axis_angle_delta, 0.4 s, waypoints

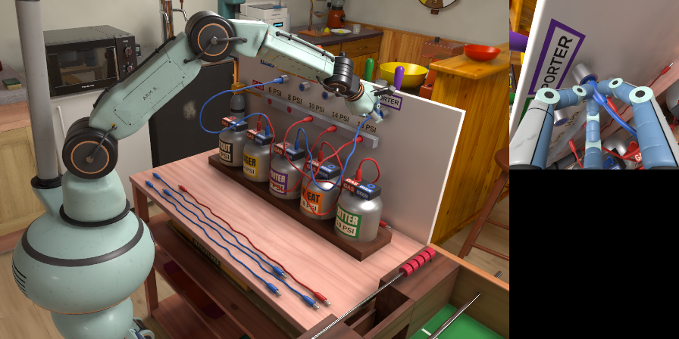R 755 -232 385, 79 3 -61, -61 -3 -79, 9, tips 0 -9 143, 13 5 145, -13 5 145. Base. Camera -305 -945 844, 57 67 -47, 78 -63 3

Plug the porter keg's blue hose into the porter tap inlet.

position: 0.9 0.1 -0.2; rotation: -0.04 -0.87 -0.48 0.2; gripper: 1.2; thumb: 0.0 1.6 -1.0; index: -2.9 -1.4 -2.2; middle: 2.8 -1.5 -2.1
base: 0.0 0.0 0.0
